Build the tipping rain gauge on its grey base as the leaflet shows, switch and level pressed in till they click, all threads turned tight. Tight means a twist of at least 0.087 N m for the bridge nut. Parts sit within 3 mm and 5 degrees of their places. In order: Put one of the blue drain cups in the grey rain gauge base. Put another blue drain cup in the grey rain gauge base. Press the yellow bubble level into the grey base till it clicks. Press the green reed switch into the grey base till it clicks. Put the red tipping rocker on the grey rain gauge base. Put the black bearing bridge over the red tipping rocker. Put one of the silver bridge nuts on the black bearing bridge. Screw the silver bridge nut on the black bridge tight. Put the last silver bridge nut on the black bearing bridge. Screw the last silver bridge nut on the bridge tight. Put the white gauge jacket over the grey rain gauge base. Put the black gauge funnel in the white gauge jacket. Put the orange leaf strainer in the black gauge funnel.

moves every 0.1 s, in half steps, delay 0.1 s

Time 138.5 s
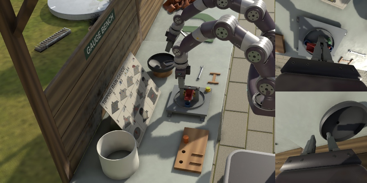C539 R518783692469594514458500409039e592694660 L530784604500600501520499598009e577685573

L501500498500400500508
L501498498500380500500
L502498500500380500500
L502498500500380500500
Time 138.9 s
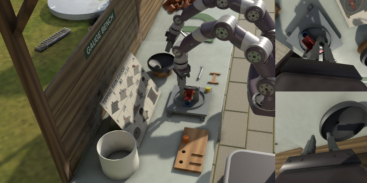C539 R518783692469594514458500409039e592694660 L530784603500600501452499588017e577685573

L502498500500380500500
L501498498500380500500
L501498498500380500500
L502498500500380500500
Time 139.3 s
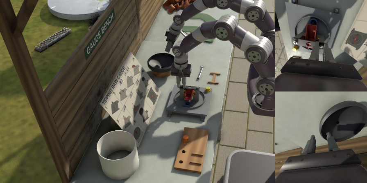C539 R518783692469594514458500409039e592694660 L530784604500600501402500517017e577685573

L502498500500380500500
L501498498500380500500
L501498498500380500500
L501498498500382500500
